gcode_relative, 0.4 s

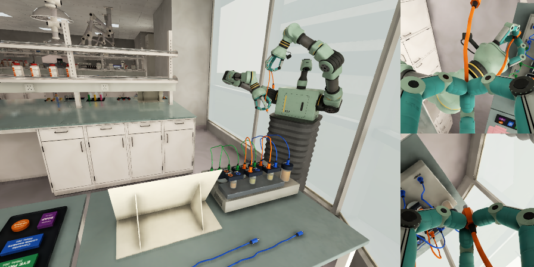R 384 -93 401, -7 57 -82, -6 82 57, 8, tips 0 -10 131, 13 8 133, -10 5 132. L 337 -134 643, 3 -42 -91, -7 91 -42, 0, tips 0 8 133, 7 -4 133, -7 -4 133. Base. Camera 1622 400 658, -72 -61 -33, -66 75 4

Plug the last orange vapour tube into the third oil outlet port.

T1 G91 G1 X0.0 Y0.0 Z0.0 A0.0 B0.0 C0.0 S0.0
T1 M100 (thumb) 0.0 -1.0 1.0
T1 M100 (middle) -0.4 -0.1 1.6
T2 G91 G1 X0.0 Y0.0 Z0.0 A0.0 B0.0 C0.0 S11.6
M100 (base) 7.4 -111.2 14.9
